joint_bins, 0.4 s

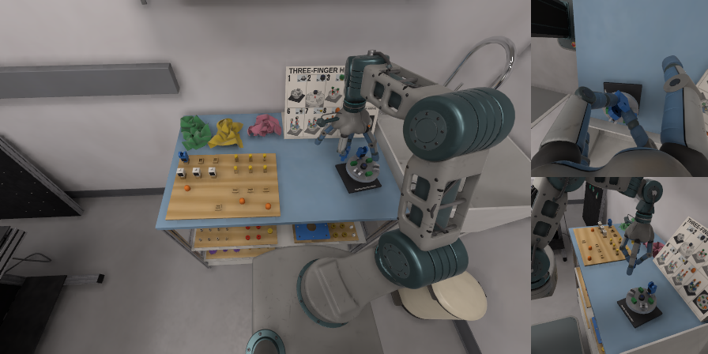R joints 73 -86 23 89 23 76 25, 479 -128 181, -13 -13 -98, 83 -56 -4, 15, tips 0 -17 155, 98 0 156, 0 17 156, -99 0 155. Torso joints 591. Base. Head -2 57. Camera 10 161 731, 55 -2 -83, -3 -100 0

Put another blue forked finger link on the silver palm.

148 136 133 140 124 111 150 1 128 128 128 128 128 128 128 128 128 128 128 128 128 128 128 128 128 128
